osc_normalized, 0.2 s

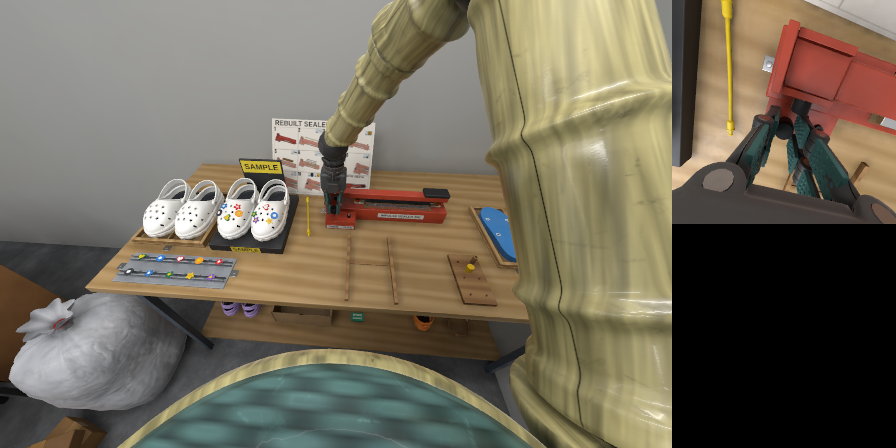R 736 58 88, 0 0 -100, 1 -100 0, 21. Base. Camera 131 6 610, 70 5 -71, 7 -100 0

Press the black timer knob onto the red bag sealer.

[0.007, 0.000, -0.030, 0.000, 0.000, 0.000, 1.00, 0.000, 0.000, 0.000]
